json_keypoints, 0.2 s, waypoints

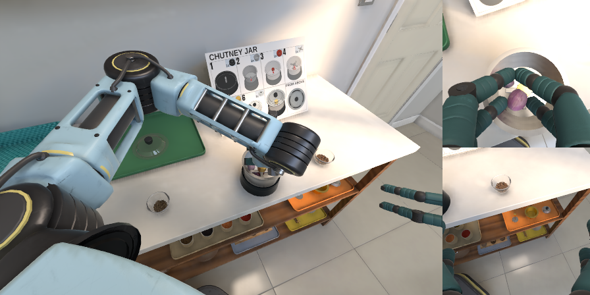R 501 -201 185, 63 44 -64, 57 -82 0, 112, tips 19 -79 123, 19 79 123, -19 79 123, -19 -79 123. L 466 130 134, 51 34 -79, 54 -84 -1, 0, tips 19 5 131, 19 -8 131, -19 -17 130, -19 19 130. Base. Head 32 48. Camera 120 41 544, 56 36 -74, 54 -84 0
{"right": {"points": [426.0, -253.9, 262.3, 463.4, -147.4, 184.9, 538.9, -255.3, 185.0], "thumb": [18.6, -79.3, 123.0], "index": [18.6, 79.3, 123.2], "middle": [-18.6, 79.4, 122.5], "ring": [-18.6, -78.8, 123.4]}, "left": {"points": [405.2, 90.2, 229.5, 471.4, 122.0, 134.2, 460.6, 138.9, 134.4], "thumb": [18.5, 5.0, 130.7], "index": [18.6, -8.1, 130.6], "middle": [-18.6, -17.5, 130.3], "ring": [-18.6, 19.1, 130.2]}, "base": [0.0, 0.0, 0.000], "head": [0.566, 0.838]}

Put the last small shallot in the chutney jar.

{"right": {"points": [425.8, -253.6, 262.3, 463.2, -147.1, 185.0, 538.8, -255.0, 185.1], "thumb": [19.1, -79.5, 122.6], "index": [18.6, 79.5, 123.3], "middle": [-18.6, 79.5, 122.5], "ring": [-18.6, -78.8, 122.9]}, "left": {"points": [406.3, 74.6, 222.2, 473.2, 105.0, 126.8, 462.6, 122.0, 126.8], "thumb": [18.5, 3.1, 129.9], "index": [18.6, -4.8, 129.6], "middle": [-18.6, -14.8, 129.6], "ring": [-18.6, 17.0, 129.6]}, "base": [0.0, 0.1, 0.000], "head": [0.563, 0.836]}
